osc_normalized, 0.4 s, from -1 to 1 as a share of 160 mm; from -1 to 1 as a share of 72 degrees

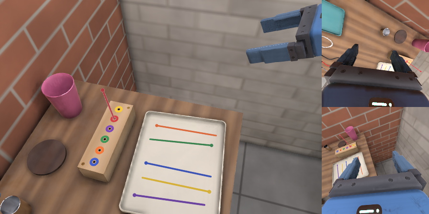R 574 -145 207, 71 50 -50, 56 -83 -3, 94. L 480 409 199, 25 6 -97, 82 -55 18, 94. Camera 297 212 556, 54 -25 -80, -48 -88 -5

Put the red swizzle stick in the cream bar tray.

[0.024, 0.081, -0.007, -0.005, 0.005, 0.007, -0.60, 0.000, 0.000, 0.000, 0.000, 0.000, 0.000, -1.00]
